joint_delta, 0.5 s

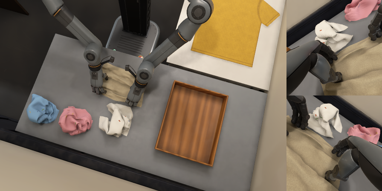R joints 49 19 -93 66 13 -39 99, 569 54 20, -4 17 -99, 99 11 -3, 56, tips 17 11 124, 27 83 125, 6 83 124, -16 82 121. L joints 41 52 -87 78 12 -22 93, 584 213 22, -3 -17 -99, -100 2 3, 38, tips 17 -20 124, 26 -74 125, 6 -74 125, -15 -75 121. Torso joints 820. Base. Camera 787 349 1165, -19 -6 -98, -30 95 0

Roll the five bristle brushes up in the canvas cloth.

R497501501499492503504501t500499500i500501500m500501501r500502500 L495492504487496505500502t500501500i500500500m500498500r500499500
